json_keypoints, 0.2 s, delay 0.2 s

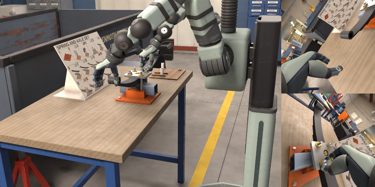R 439 -49 940, 3 2 -100, 81 59 4, 7, tips 13 26 105, 13 53 106, 6 38 53, -9 36 47. L 433 380 998, 0 -1 -100, -97 25 0, 40, tips 37 -22 103, 17 -75 105, 6 -75 107, -11 -74 102. Base. Camera -108 1451 1388, 34 -88 -34, -94 -35 -3
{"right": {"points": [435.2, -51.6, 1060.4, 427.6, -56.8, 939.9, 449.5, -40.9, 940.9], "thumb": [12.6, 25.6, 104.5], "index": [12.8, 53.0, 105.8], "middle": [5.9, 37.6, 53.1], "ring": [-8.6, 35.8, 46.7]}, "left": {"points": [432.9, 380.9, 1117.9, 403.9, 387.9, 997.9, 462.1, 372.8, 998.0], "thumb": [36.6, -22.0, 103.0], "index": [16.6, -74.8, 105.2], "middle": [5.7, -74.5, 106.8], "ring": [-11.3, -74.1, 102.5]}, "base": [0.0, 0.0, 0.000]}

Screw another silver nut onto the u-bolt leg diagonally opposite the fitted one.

{"right": {"points": [436.7, -52.6, 1066.4, 432.1, -62.2, 945.9, 444.2, -35.4, 946.9], "thumb": [12.6, 23.4, 104.1], "index": [12.8, 55.7, 105.7], "middle": [5.8, 37.7, 53.0], "ring": [-8.5, 35.4, 47.0]}, "left": {"points": [432.7, 380.8, 1118.0, 403.9, 387.9, 998.0, 461.9, 372.9, 998.1], "thumb": [36.7, -21.9, 102.9], "index": [16.2, -74.0, 105.1], "middle": [6.0, -73.6, 106.6], "ring": [-11.2, -74.7, 102.5]}, "base": [-0.1, 0.2, 0.000]}
